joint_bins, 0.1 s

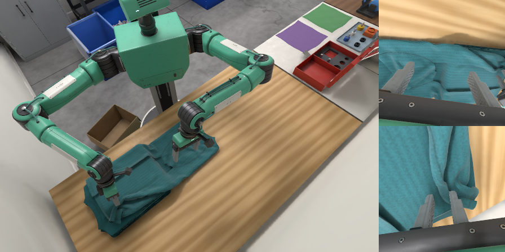R joints 101 54 -108 98 -104 68 -56, 681 -349 927, 37 -8 -92, 90 26 34, 26. L joints 104 20 -87 87 99 -83 -91, 636 -8 1085, 16 -22 -96, 34 -90 26, 90. Torso joints 578. Base. Camera 1004 -48 1900, -51 9 -86, 29 95 -7

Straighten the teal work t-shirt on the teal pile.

128 128 128 128 128 128 128 60 128 128 128 128 128 128 128 209 128 128 128 128
